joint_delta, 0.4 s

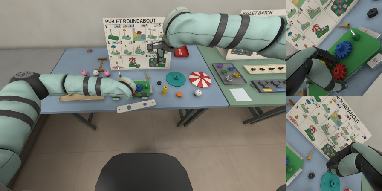R joints 103 52 -77 105 92 -90 103, 562 -69 209, -2 1 -100, 100 7 -1, 0, tips 13 36 104, 20 42 105, 5 42 105. L joints 79 44 -81 113 66 -100 129, 504 76 28, 1 0 -100, -99 -10 -1, 47, tips 12 -10 104, 20 -70 106, 5 -69 105. Torso joints 192. Base. Head 1 46. Camera 170 2 518, 54 1 -84, 2 -100 0

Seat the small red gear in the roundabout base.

Rt500504498i499498499m500498499 L500499500498501503496476t500493500i500506500m501509500 B500500500
